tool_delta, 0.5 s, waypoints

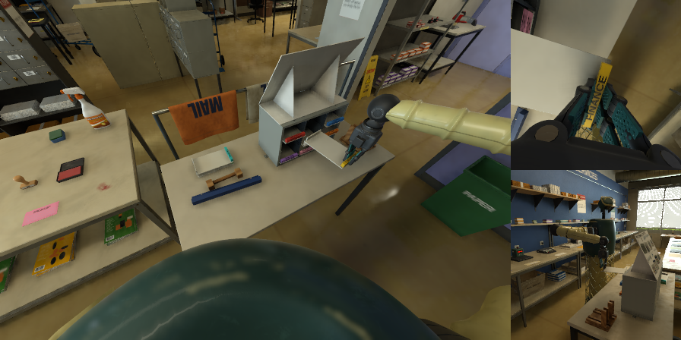R 404 542 499, -1 100 0, 61 1 -79, 13. Base. Head 8 51. Camera 766, 0 78 62, 100 0 0

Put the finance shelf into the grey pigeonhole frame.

R530469512500500519487 B500500500 E501500
